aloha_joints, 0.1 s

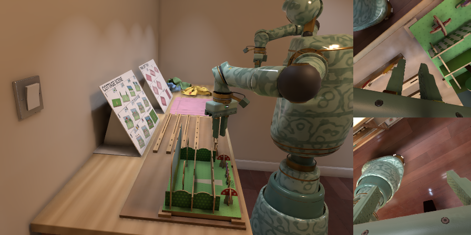R joints 31 121 -19 138 -92 89 -173, 283 -384 231, -1 0 -100, 0 -100 0, 110. L joints 112 89 -112 136 117 -102 47, 319 364 116, 0 1 -100, 54 84 0, 23. Torso joints 318. Base. Camera 143 1210 461, 35 -88 -32, -92 -39 3
[1.957, 1.550, -1.953, 2.371, 2.035, -1.788, 0.815, 0.21, 0.538, 2.103, -0.330, 2.405, -1.599, 1.553, -3.016, 1.00, 0.318, 0.000, 0.000, 0.000]

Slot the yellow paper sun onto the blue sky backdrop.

[1.936, 1.508, -1.946, 2.380, 2.014, -1.754, 0.694, 0.21, 0.538, 2.104, -0.331, 2.405, -1.599, 1.553, -3.016, 1.00, 0.318, 0.000, 0.000, 0.000]
